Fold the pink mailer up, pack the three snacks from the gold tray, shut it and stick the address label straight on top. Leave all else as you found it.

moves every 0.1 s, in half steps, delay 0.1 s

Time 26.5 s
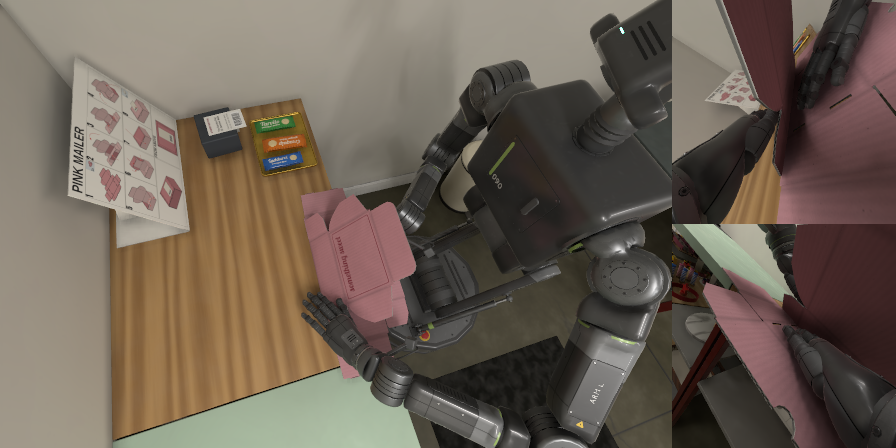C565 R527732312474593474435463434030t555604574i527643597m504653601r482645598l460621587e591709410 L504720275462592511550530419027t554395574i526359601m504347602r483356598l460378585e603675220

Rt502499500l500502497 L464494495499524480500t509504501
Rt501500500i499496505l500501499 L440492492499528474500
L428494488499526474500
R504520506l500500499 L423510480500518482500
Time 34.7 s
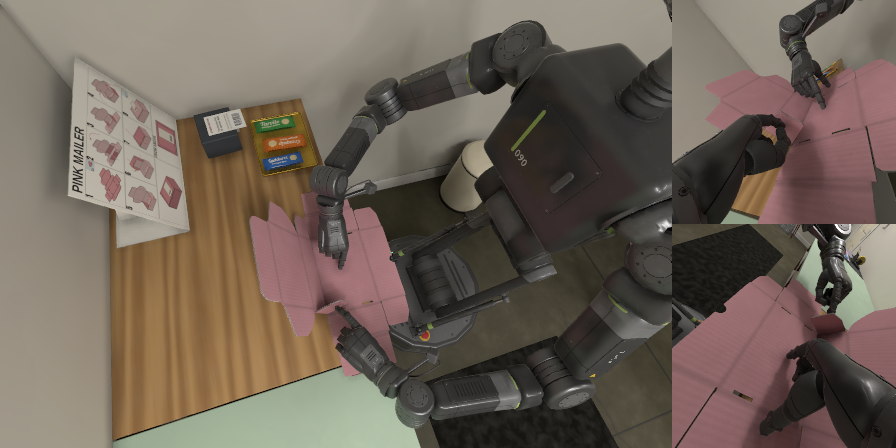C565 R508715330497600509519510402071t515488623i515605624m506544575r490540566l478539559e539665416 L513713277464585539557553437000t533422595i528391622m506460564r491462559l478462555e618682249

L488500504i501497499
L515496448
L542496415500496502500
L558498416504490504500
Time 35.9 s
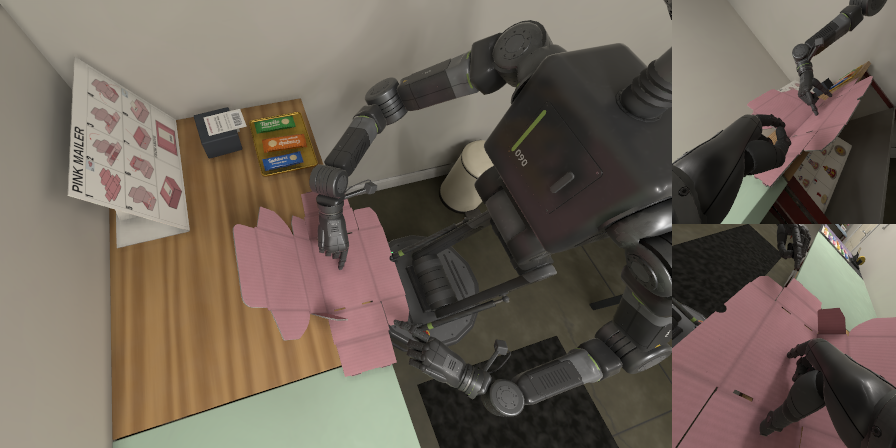C565 R508715330498600509519509402072t515488623i515606624m506544575r490540566l478539559e539665416 L557714273438571534562570465000t533422595i529390621m506460564r491462559l478462555e669679271

L576518562508486512500e566466588
L535508529e533480535
hold
Ri501501499
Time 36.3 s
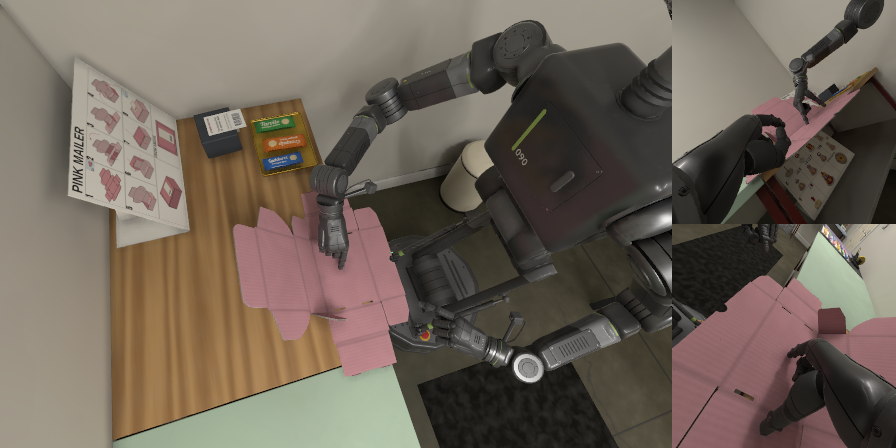C565 R508715330498600509519509402072t515488623i515606623m506544575r490540566l478539559e539665415 L567716281432567532560575471000t533422595i529390621m506460564r491462559l478462555e678674283

Ri501501499
Ri501500500
Ri500496502
Ri500494502 L498502496
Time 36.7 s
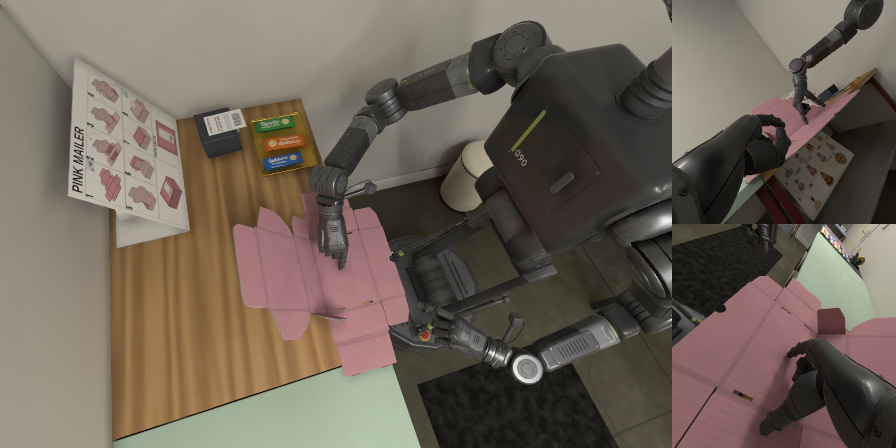C565 R508715330498600509519509402072t515488623i515605623m506544575r490540566l478539559e539665415 L567716281433567532560575471000t533422595i529390621m506460564r491462559l478462555e678674282

Ri500494502
hold
Ri501493502
hold
Ri501493502
Ri501492502
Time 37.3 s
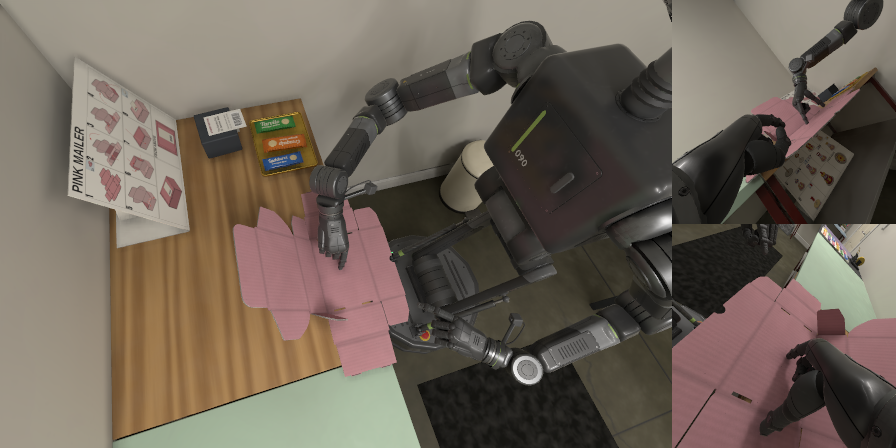C565 R508715330498600509519509402070t515488623i515602624m506544575r490540566l478539559e539665415 L567716281433567532560575471000t533422595i529390621m506460564r491462559l478462555e677675282

hold
Ri501491502
Ri501490503
Ri501491502
Ri501490502
hold
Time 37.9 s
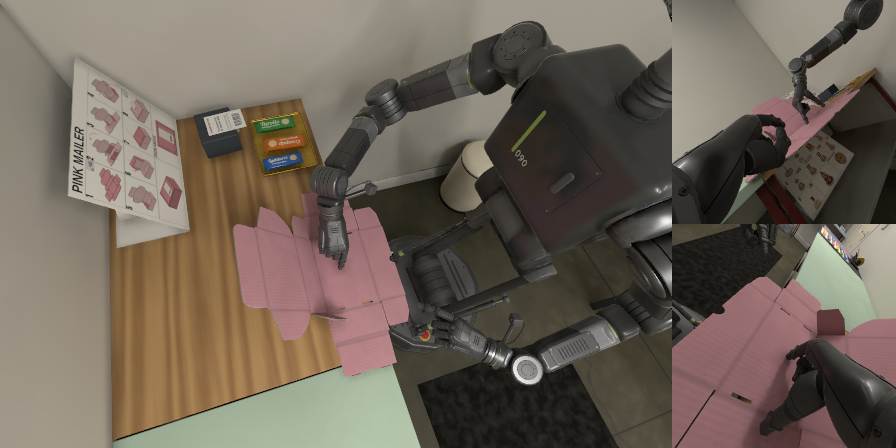C565 R508715329498600509519509402070t515488623i515602625m506544575r490540566l478539559e539665415 L567716281433567532560575471000t533422595i529390621m506460564r491462559l478462555e677675282

Ri501489503 L496500502
Ri501488503 L499510528500498502500e506494512
Ri501489503 L502524566502492506500e513490526
Ri501490502 L504532592504490506500e513488538
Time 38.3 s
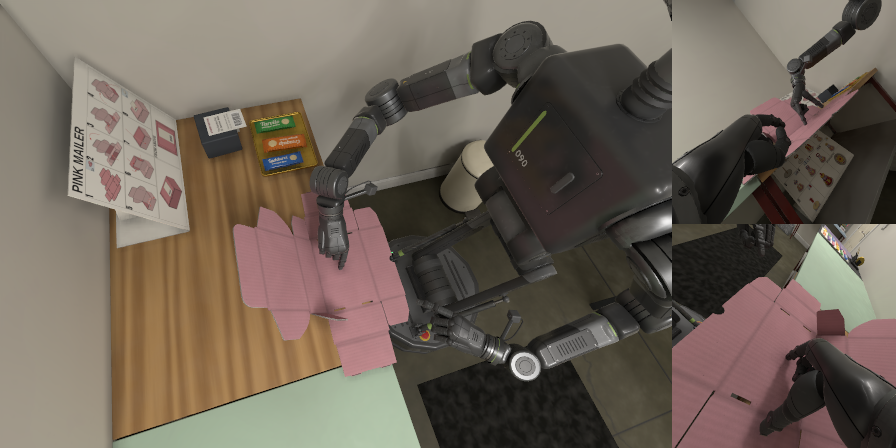C565 R508715329498600509519509402069t515488623i515601625m506544575r490540566l478539559e539665415 L567719287431565531559576473000t533422595i529390621m506460564r491462559l478462555e679674285

Ri501491502 L503534598504490506500e507494544
Ri501491502 L494548586502492506500e487508546
Ri501491502 L480566565e463524545
L465564545e449532535
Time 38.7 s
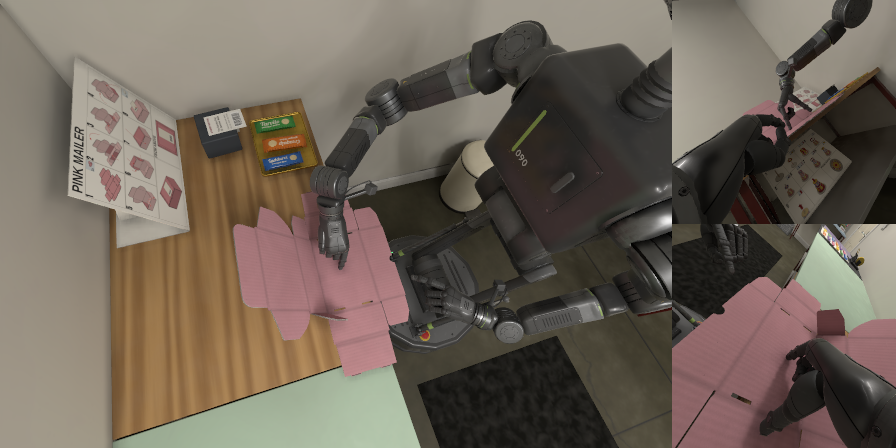C565 R508715329498600509518509402070t515488623i515602625m506544575r490540566l478539559e539665415 L565731306426561528557579478000t533422595i529390621m506460564r491462559l478462555e676675294

R500524508 L457554531e449532523
L450528519500500498500e458526507
L448498507e472518495
L456462499498500494500e497504478
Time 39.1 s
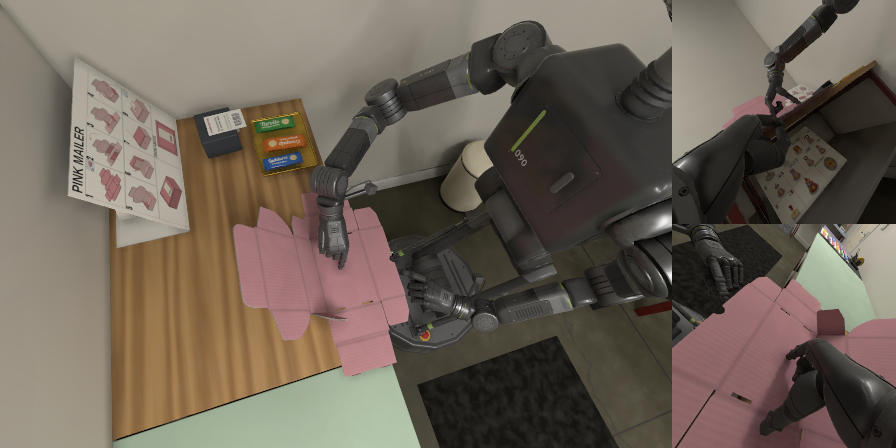C565 R508715329498600509519509402070t515488623i515602625m506544575r490540566l478539559e539665415 L556735310427562528558578478000t533422595i529391622m506460564r491462559l478462555e666681297

L468434493496500490500e521492457
L474430491496500486500
L470442489496500482500
Ri502489502 L464450489493500480500i499496498
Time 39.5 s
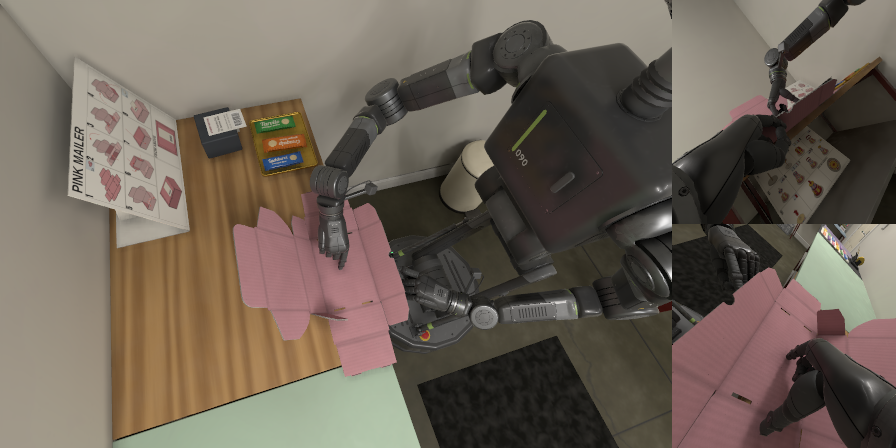C565 R508715330497600509518509402070t515488623i515602625m506544575r490540566l478539559e539665415 L551722308434571526566570474000t533422595i530395623m506460564r491462559l478462555e669680283

L458452491494500482500
L458464487496498484500i498493498e392474285
Ri502489503 L461480481494498482500i499492497e384464335
L461486481493498480500i498491497
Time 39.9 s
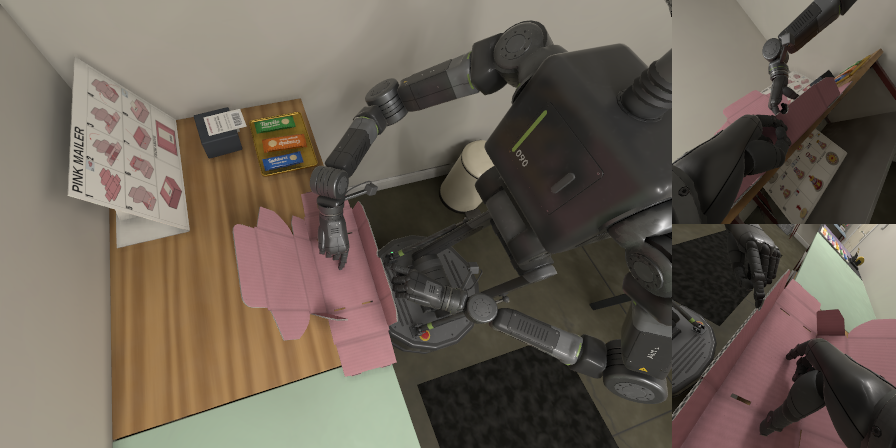C565 R508715329497600509518509402070t515488623i515601625m506544575r490540566l478539559e539665415 L544717306442578522573562471000t533422595i530397623m506460564r491462559l478462555e650676243

L458494483491498480500i497490497
L454502483491498480500i497488496e415482454
L482506492498498492500i497489496e480500493
L528504507506500510500i497493497e567518538
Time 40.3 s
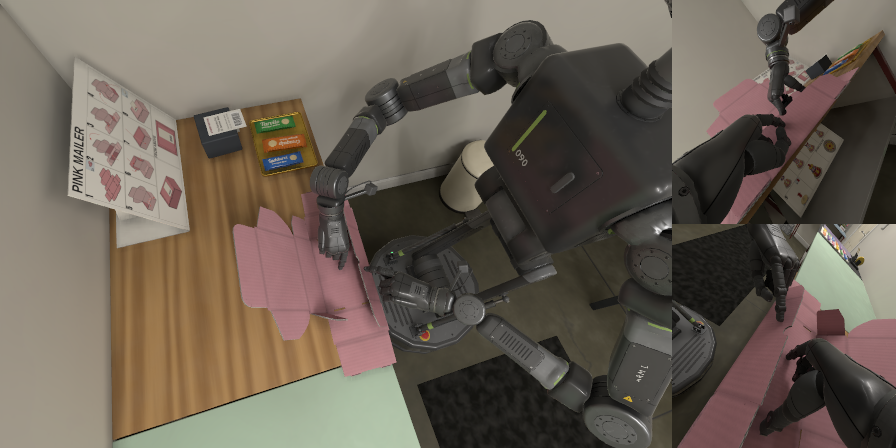C565 R508715329498600509518509402070t515488623i516601625m506544575r490540566l478539559e539665415 L538716304451585519579553469000t533422595i529385619m506460564r491462559l478462555e636672233

L558506514509500520500
L560516504507500520500i499498499
L552530493504500514500i499502501
L549540477502500508500i500503502e616508667
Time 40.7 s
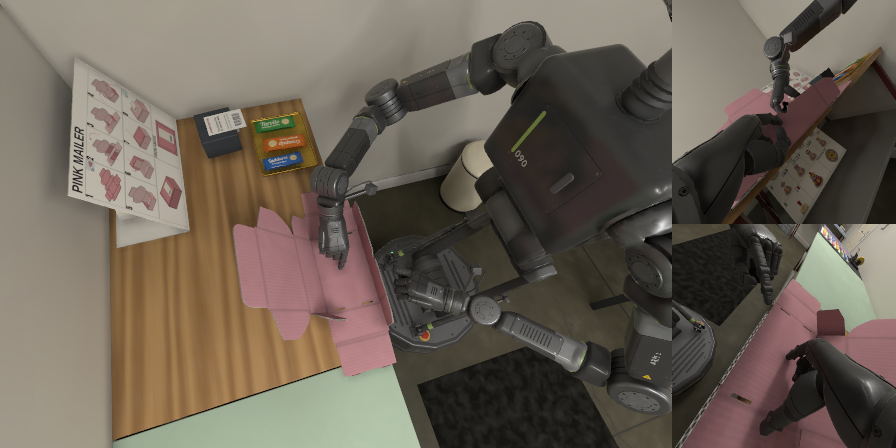C565 R508715329497600509518509402070t515488623i515601625m506544575r490540566l478539559e539665415 L550718305440576524571565472000t533422595i527382618m506460564r491462559l478462555e663677255

L543534449500508500500i501505502e566490576
L532520421496516494500i502506502
R500524506512502500500 L519510401494524488500
R502524506512504500500 L509500396494526484500i501502501
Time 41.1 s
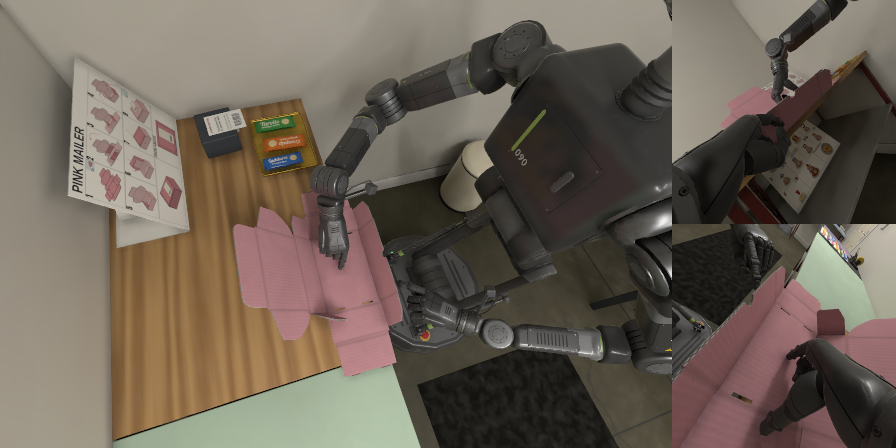C565 R508715329498600509518509402070t515488623i515601625m506544575r490540566l478539559e539665415 L558723288446579529569561461000t533422595i529390621m506460564r491462559l478462555e670673256

R506524508512514500500 L499490396492524482500e463444373
R510524512512520500500 L494484408492520484500e461444395
R508524512512516502500i501491502 L495488444496512492500e476464441
L496496482e494488482
